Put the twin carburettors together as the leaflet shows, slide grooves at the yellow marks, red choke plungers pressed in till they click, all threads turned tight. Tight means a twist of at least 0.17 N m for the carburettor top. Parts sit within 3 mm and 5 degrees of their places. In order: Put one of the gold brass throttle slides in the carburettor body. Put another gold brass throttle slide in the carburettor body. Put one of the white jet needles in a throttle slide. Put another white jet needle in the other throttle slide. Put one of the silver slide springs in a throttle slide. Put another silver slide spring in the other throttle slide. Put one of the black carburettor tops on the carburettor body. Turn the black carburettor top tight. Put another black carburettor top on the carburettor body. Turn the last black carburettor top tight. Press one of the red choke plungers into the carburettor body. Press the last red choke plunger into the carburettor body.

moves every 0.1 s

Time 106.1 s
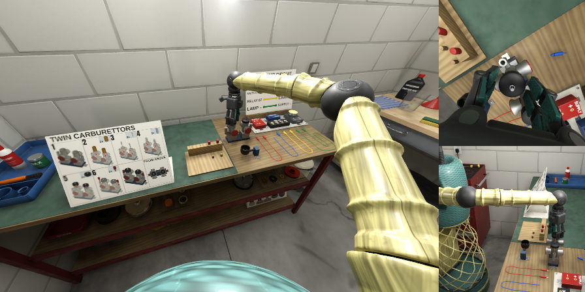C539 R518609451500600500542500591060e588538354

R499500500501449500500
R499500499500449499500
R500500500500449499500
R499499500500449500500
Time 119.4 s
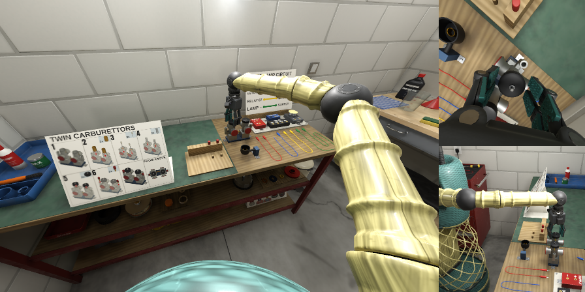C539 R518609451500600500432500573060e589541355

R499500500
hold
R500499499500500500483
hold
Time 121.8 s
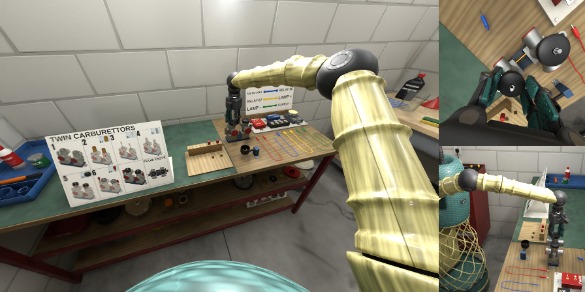C539 R518610452500600500567500425048e574520350

R498499499500555501500
R498499499500555501500
R498499499500555500500e481486495
R498499500500555500500
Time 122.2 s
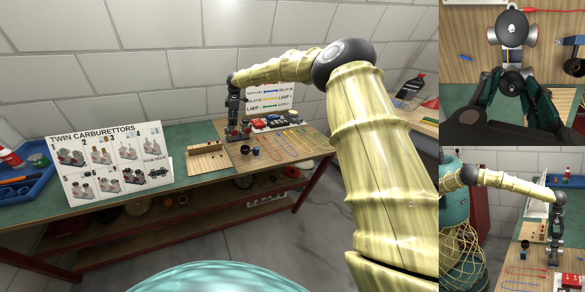C539 R518610451500600500490500401048e568515348

R498499500500553500500
R498499500500537500500
hold
R499499500500505501500
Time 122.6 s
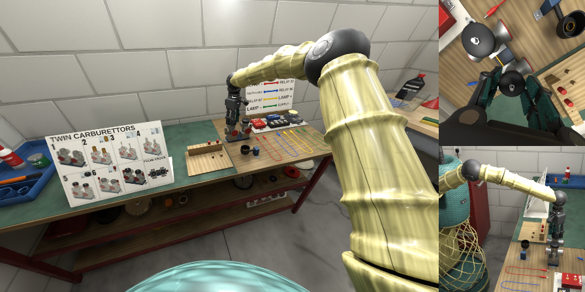C539 R518610452501600500442500418048e563512347

hold
R499499499500502500512
hold
hold
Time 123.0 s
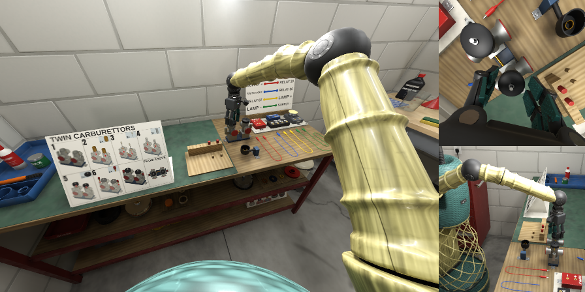C539 R518610451500600500441500419060e563511347

hold
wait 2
R499500500
hold
hold
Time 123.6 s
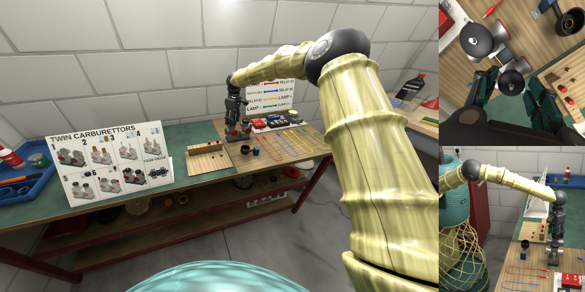C539 R518610451500600500440500420060e563512347

R500490500
R499479499500499500470
R496470493500497500500
R492469485500493500500
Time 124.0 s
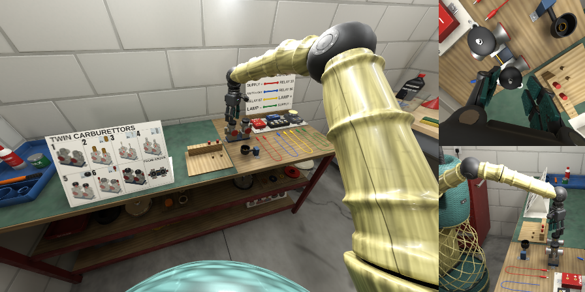C539 R517602450500600500442500419044e563508345

R486483475500490500500e502476484
R481500468500488500500
R479511465500487500500
R479514466500487500500
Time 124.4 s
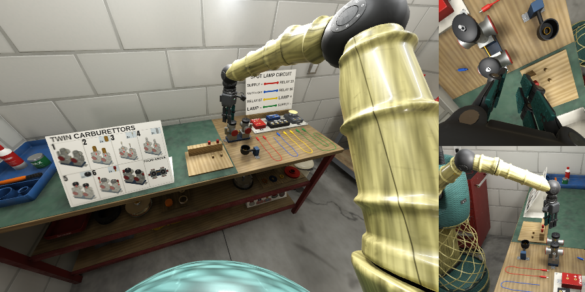C539 R510600438500600500457500410030e564499339

R481517466500487500500
R481518468499487500500
R484521473499489500500
R488523480499492500500
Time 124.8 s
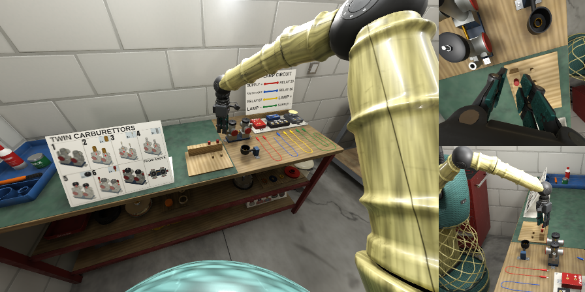C539 R502608424500600500475500403030e565496337

R493521489500496500500
R498516496
R500510499
R500506500
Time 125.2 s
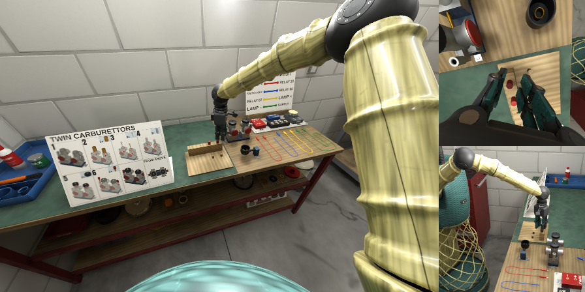C539 R501615421501600500478500402030e564497338

R500504500
hold
hold
hold
R500504500
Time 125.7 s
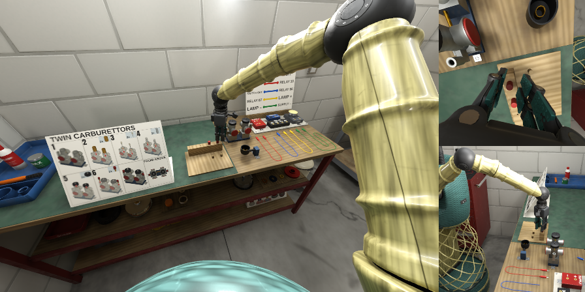C539 R501616421500600500478500402030e564498338

R500509500
R500512500
R500512500
R499510500
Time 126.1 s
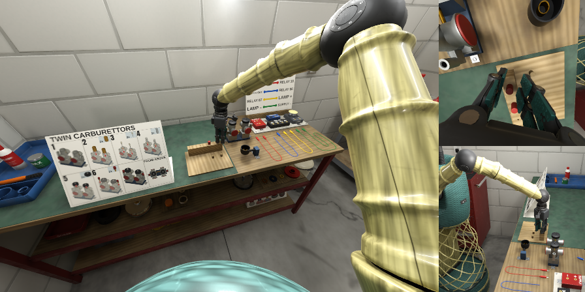C539 R501621421500600500478500402030e563500340

R499507500
R500504500
R500502500
hold
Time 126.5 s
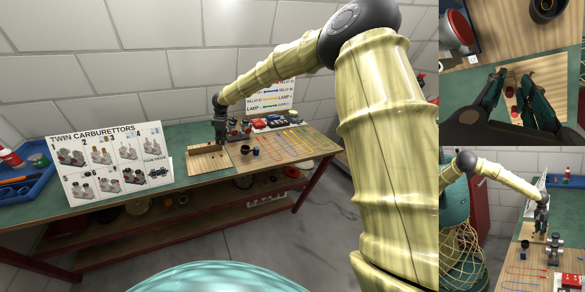C539 R501623421500600500478500402030e563501341

R499500500500500500477
hold
hold
hold
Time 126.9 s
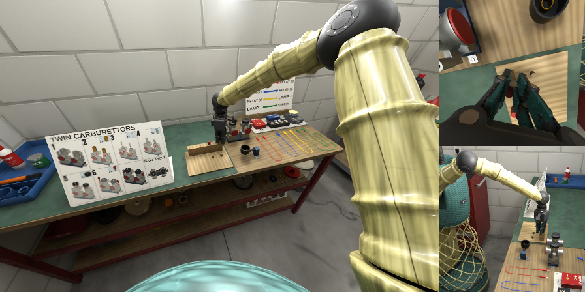C539 R501623421500600500478500402015e563501341

hold
hold
R500486499
R501472500500499500500
R505462503500497500500
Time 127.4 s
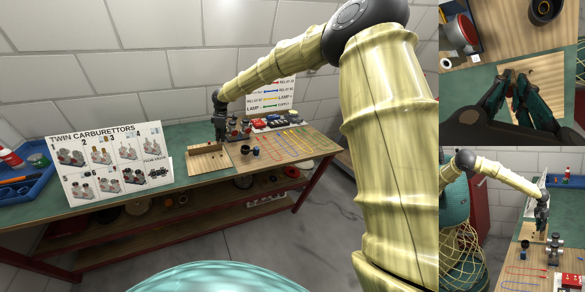C539 R501618421500600500479500402014e564499339

R510459507500496500500
R518461514499493500500e514493493
R524465520499491500500
R529470524500491500500
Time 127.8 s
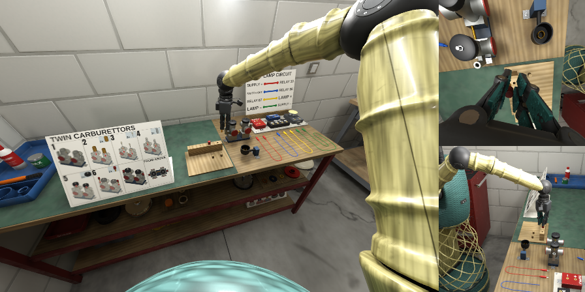C539 R508601427500600500489500401014e570496336

R533475526500491500500
R535482528500491500500
R536488530500491500500
R537495530501491499500
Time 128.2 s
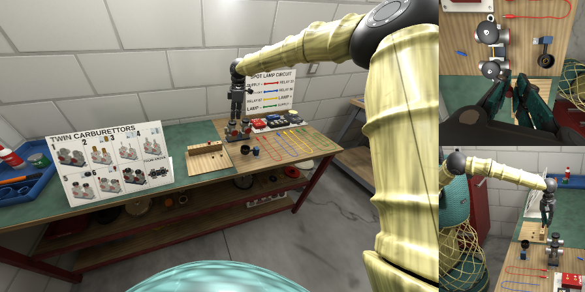C539 R523592439500600499502499400014e578501338

R538499531501491499500
R538500530500491500500
R538501531500491500500
R538502531501491499500
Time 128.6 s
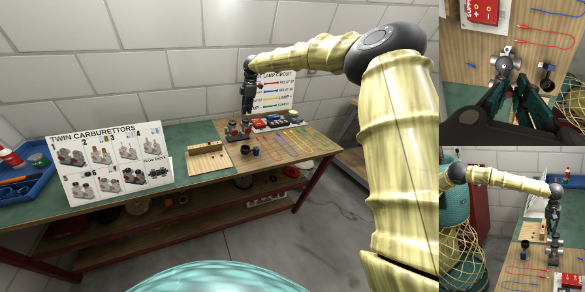C539 R540592453499600499516499401014e583511344

R536505529501491499500
R528512523501492500500
R519520516501494500500
R509520508
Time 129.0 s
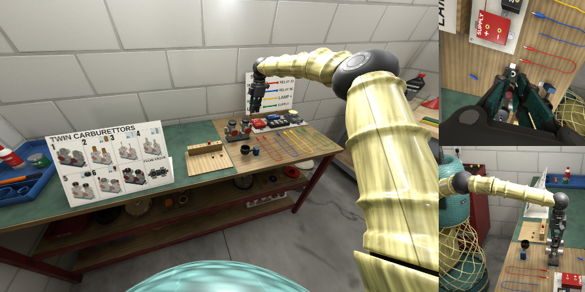C539 R552597463499600500528500404014e584522349

R502516502
R499510499
R499506499
R500503500
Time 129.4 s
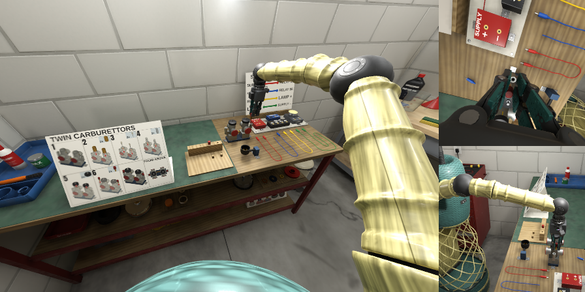C539 R553602464500600500528500404014e585524350

R500502500
hold
hold
hold
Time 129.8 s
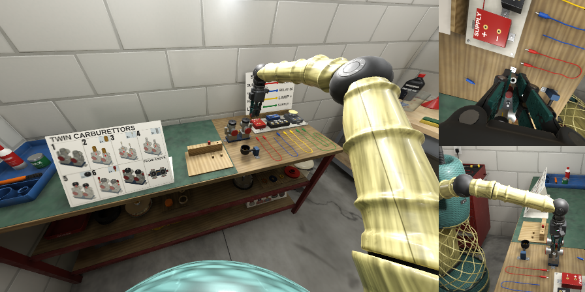C539 R553603464500600500528500404014e585524350

R502507496
R504514493
R504514495
R501510498
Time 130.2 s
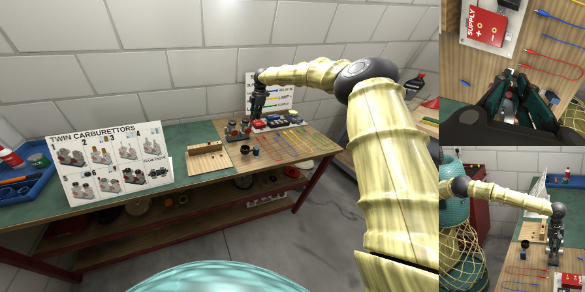C539 R554608462500600500528500404014e588524349

R499509500
R499509500
R500509500e497502502
R500509500
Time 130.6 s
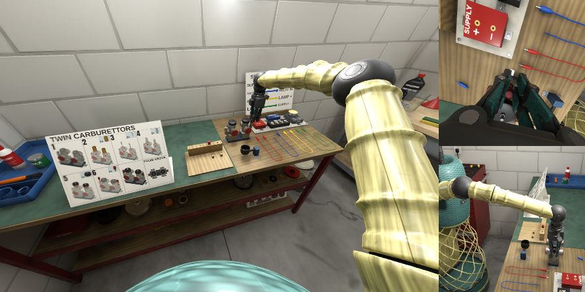C539 R554612462499600500528500404014e588526350

hold
hold
hold
hold
R500504500
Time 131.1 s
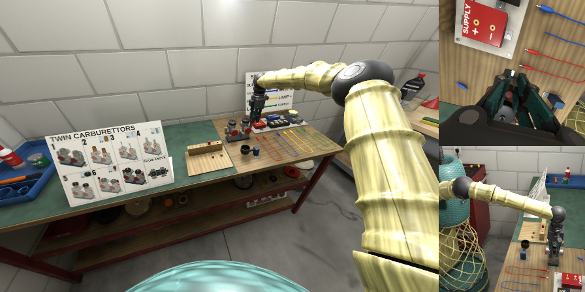C539 R554613462500600500528500404014e587526350

R500508500
R500510500
R500509500
R500512500
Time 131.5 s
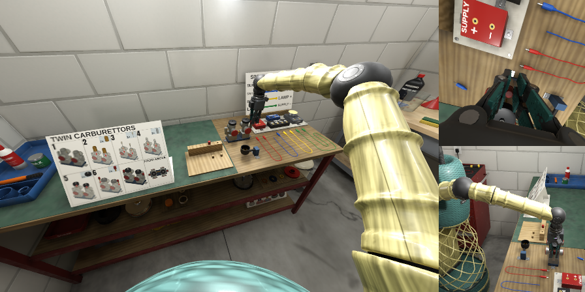C539 R554615463499600501528501404014e588527351

R500515500
R500517500
R501518500
hold
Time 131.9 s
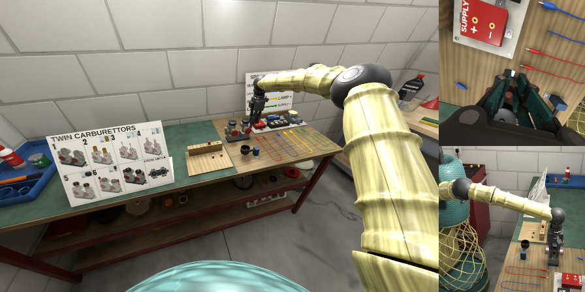C538 R554615463498600501528501404014e588528351

hold
R500514500
R500511500500500499500
R500508500
R500505500
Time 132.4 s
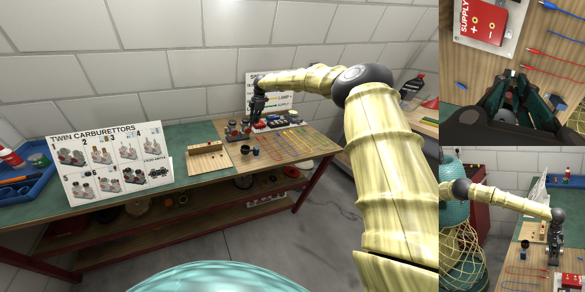C539 R554615463498600500528501404014e588527351

R500502500
R500500500
R500499500
R500498500
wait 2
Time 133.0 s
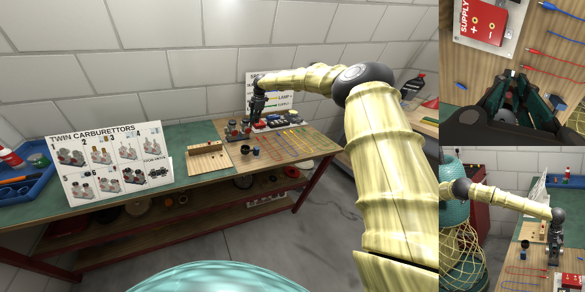C539 R554615462499600500528501404014e588527350

R500498500500500500510
hold
hold
R499500499
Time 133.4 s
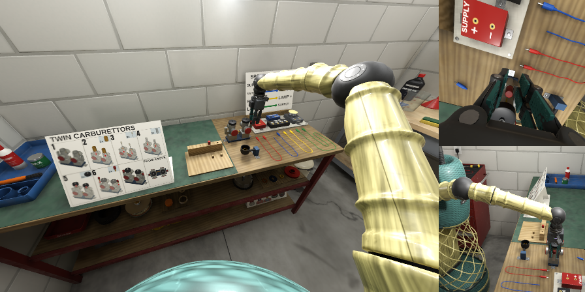C539 R554614462499600500528501404025e588527350

hold
hold
hold
R500490500500500499500
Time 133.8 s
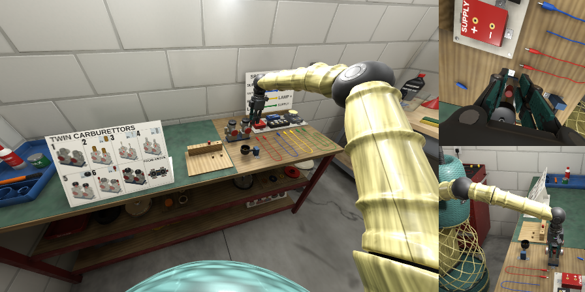C539 R554614462499600500528501404025e588527350

R500479500
R498466499500500499500
R494460496499500499505
R481466489
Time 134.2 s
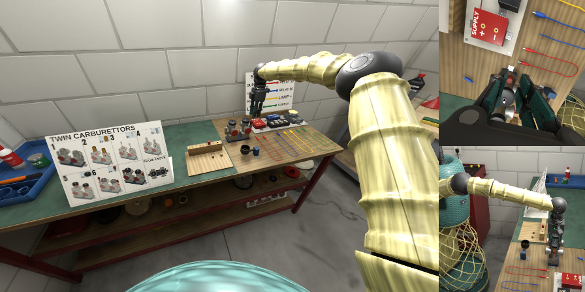C539 R552600461500600500528500404030e587521348

R466480480500500500500
R456493474
R454501473e488479492
R454506473
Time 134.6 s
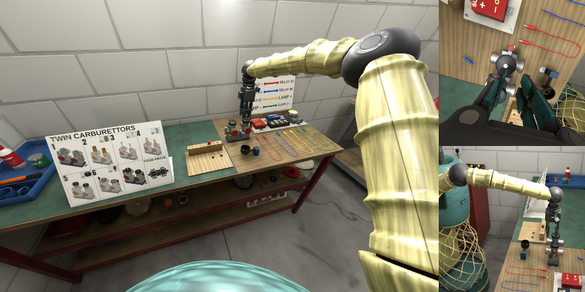C539 R534597450501600500528500404030e583511344

R454506473
R454506472
R454506472
R454507472
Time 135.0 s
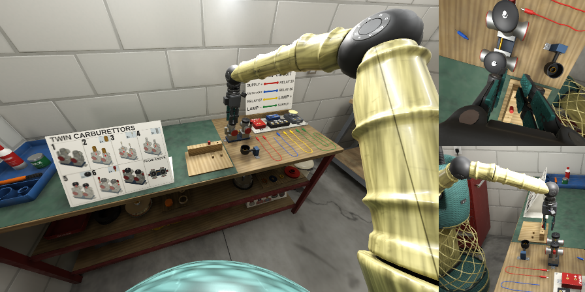C539 R514600438501600500528500404030e576505342

R454508473
R455511473
R455512473
R455512473e474493498
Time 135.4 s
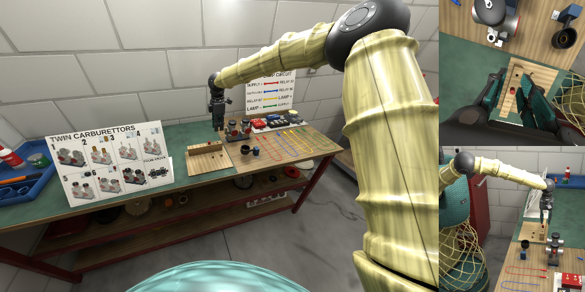C539 R494605426500600500528500404030e567501341

R457513475
R464516479
R475519485
R487518492
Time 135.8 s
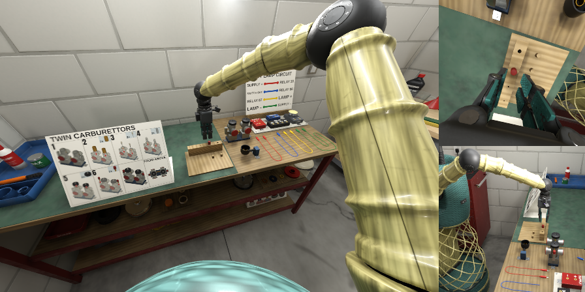C539 R481612417501600500528500404030e557501341

R495515497
R499510499
R500506500
R501503500
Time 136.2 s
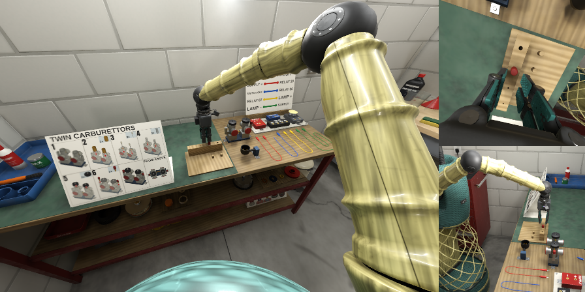C539 R480616417500600500528500404030e556503342

R501502500
hold
hold
hold
R499504500
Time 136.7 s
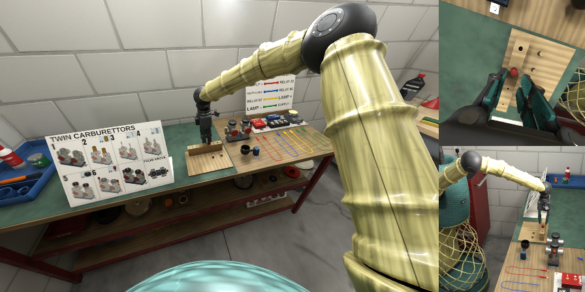C539 R480617417500600500528500404030e556503342

R499508500
R500512500
R500512499
R500510499
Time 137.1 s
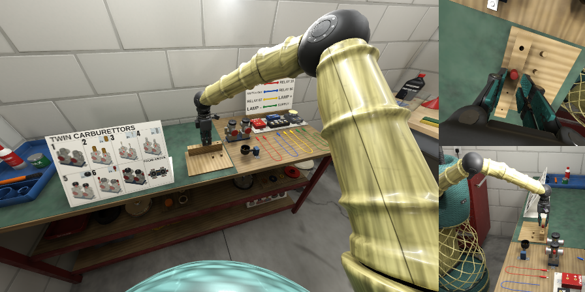C539 R480622417500600500528500404030e555505344

R499506500
R499504500
R500502500
hold
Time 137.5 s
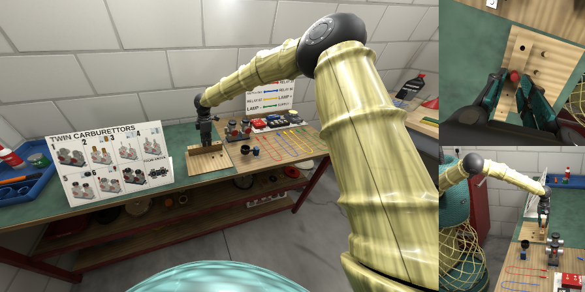C539 R480623417500600500528500404030e555506344

R500500500500500500478
hold
hold
hold
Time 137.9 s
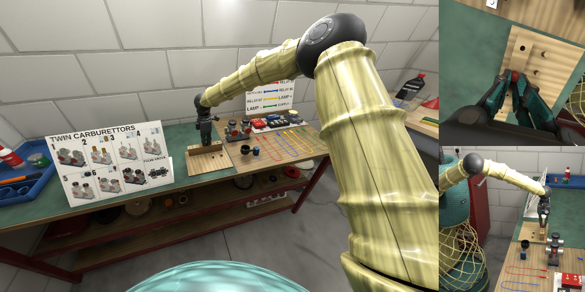C539 R480623417500600500528500404014e555506344

hold
hold
R500486499
R500472500
R504462505
